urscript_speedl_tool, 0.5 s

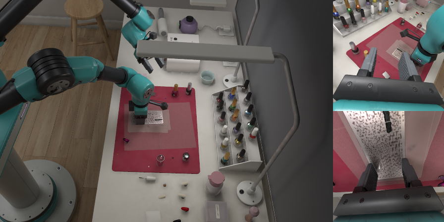R -50 1117 799, -3 100 -1, 9 -1 -100, 53. L 11 964 954, 55 37 -75, -81 0 -59, 48. Camera 1136, 5 80 60, 100 -6 0

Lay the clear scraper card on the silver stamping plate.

speedl(in_tool([0.000, 0.000, 0.001, 0.00, 0.00, 0.00]), a=5) # right
rq_move(81) # right
speedl(in_tool([0.000, 0.000, 0.000, 0.00, 0.00, 0.00]), a=5) # left
rq_move(126) # left
